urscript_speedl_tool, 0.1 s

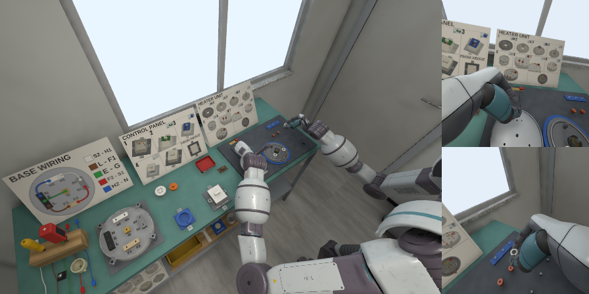R 461 928 949, -60 72 34, 48 -1 88, 5, tips 21 38 153, 24 73 155, 9 54 81. L 189 904 712, 41 76 49, 76 0 -65, 2, tips 21 -42 153, 24 -74 155, 9 -54 92. Base. Camera 1034, 3 78 63, 100 -3 0

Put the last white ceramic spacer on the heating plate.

speedl(in_tool([0.028, -0.218, 0.023, 0.09, 0.00, -0.10]), a=5) # right
rq_move(255) # right
set_thumb([0.000, 0.000, 0.000]) # right
set_index([0.000, 0.000, 0.000]) # right
set_middle([0.000, 0.000, 0.000]) # right
speedl(in_tool([0.000, 0.000, 0.000, 0.00, 0.00, 0.00]), a=5) # left
rq_move(252) # left
set_thumb([0.000, 0.000, 0.000]) # left
set_index([0.000, 0.000, 0.000]) # left
set_middle([0.000, 0.000, 0.000]) # left
set_base([0.000, 0.000, 0.00])
